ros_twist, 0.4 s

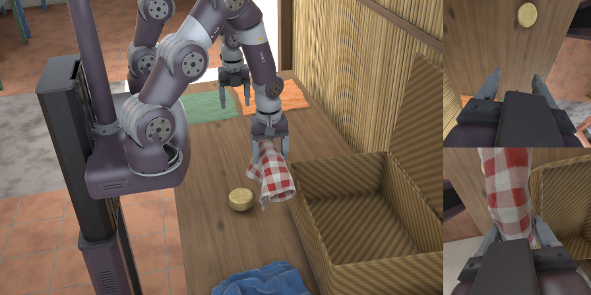R 369 -59 274, 1 1 -100, 100 -3 1, 71. L 321 218 311, -1 0 -100, -100 3 1, 69. Base. Camera 126 -1111 1011, 9 83 -54, 99 -15 -8

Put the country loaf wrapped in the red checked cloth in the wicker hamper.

right_twist: {linear: {x: 0.000, y: 0.000, z: 0.000}, angular: {x: 0.00, y: 0.00, z: 0.00}}
right_gripper: {position: 0.068}
left_twist: {linear: {x: 0.000, y: 0.000, z: 0.000}, angular: {x: 0.00, y: 0.00, z: 0.00}}
left_gripper: {position: 0.069}
cmd_vel: {linear: {x: 0.009, y: -0.035}, angular: {z: -0.001}}
